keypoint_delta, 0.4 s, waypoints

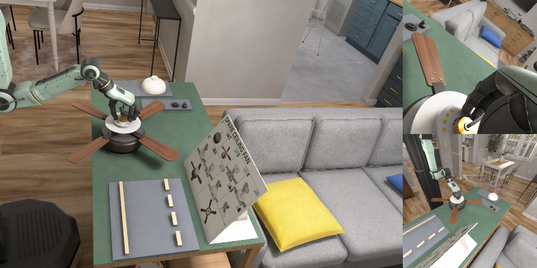R -195 870 1199, 0 100 -1, 98 0 20, 40, tips 19 27 149, 30 85 150, 8 86 150, -14 48 79. Base. Camera 1014, 10 60 79, 99 -16 0

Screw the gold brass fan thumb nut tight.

R500501499515500473486500529t500500500i500500500m500500500r500500500 B500500500
